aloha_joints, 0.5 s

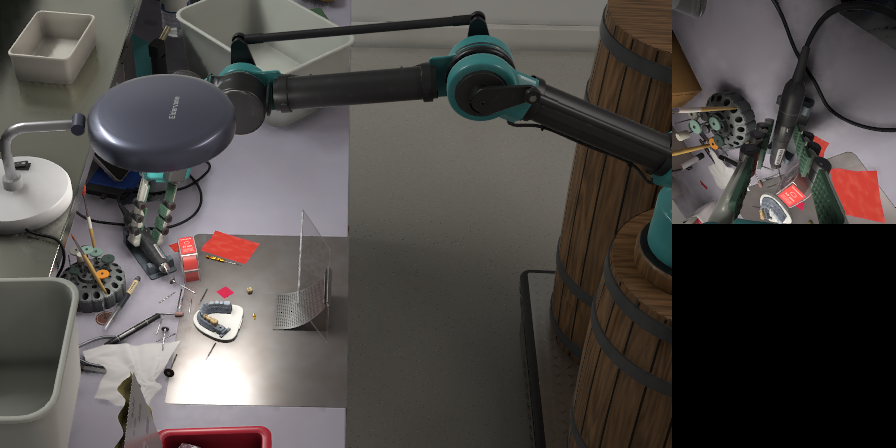R joints 90 67 98 21 76 -132, 294 -1007 41, 34 -25 -91, -56 72 -41, 32. Camera 1762 -605 1294, -77 -4 -64, -6 100 1
[1.574, 1.171, 1.716, 0.360, 1.321, -2.311, 0.28]

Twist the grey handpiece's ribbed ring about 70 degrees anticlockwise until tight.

[1.631, 1.037, 1.990, 0.650, 1.126, -2.534, 0.28]
